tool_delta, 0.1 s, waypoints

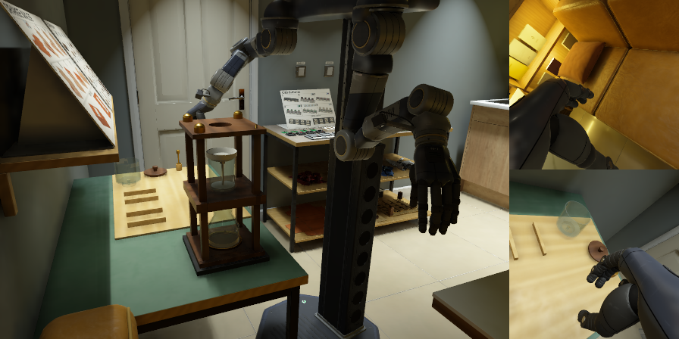R -221 312 1347, 0 100 0, -88 0 47, 40, tips 15 19 124, 24 74 125, 7 74 125, -10 40 66, -22 39 60. L 332 310 655, 0 100 0, 21 0 98, 96, tips 15 12 123, 21 -106 124, 4 -106 125, -13 -107 122, -28 -104 102. Base. Camera 547, 0 32 95, 100 0 0

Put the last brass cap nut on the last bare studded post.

R448537531500499527501t500500500i500500500m500500500r500500500l500500500 L500500500500500500500 B500500500
